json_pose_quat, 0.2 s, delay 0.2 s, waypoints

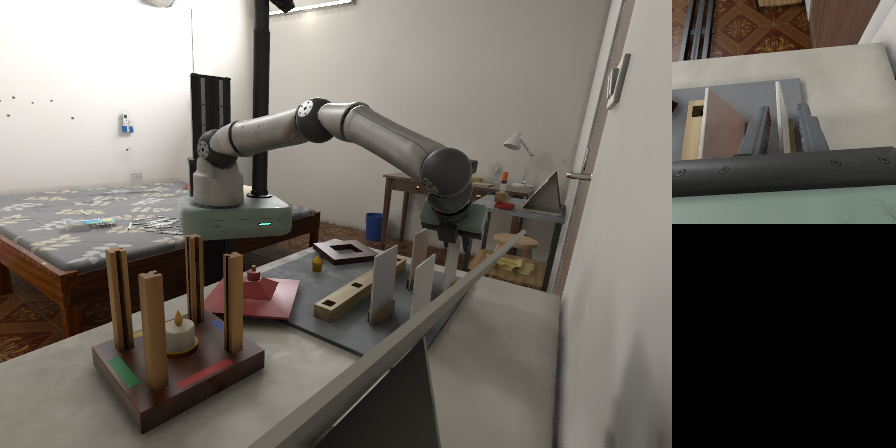R 627 391 119, -38 61 -69, 85 52 0, 28. Base. Camera 1138 -149 320, -87 44 -25, 43 90 7
{"arm": {"position": [0.627, 0.391, 0.119], "rotation": [0.342, -0.452, -0.802, -0.190], "gripper": 0.028}, "base": [0.000, 0.000, 0.000]}

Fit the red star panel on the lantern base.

{"arm": {"position": [0.627, 0.391, 0.118], "rotation": [0.343, -0.452, -0.801, -0.190], "gripper": 0.000}}
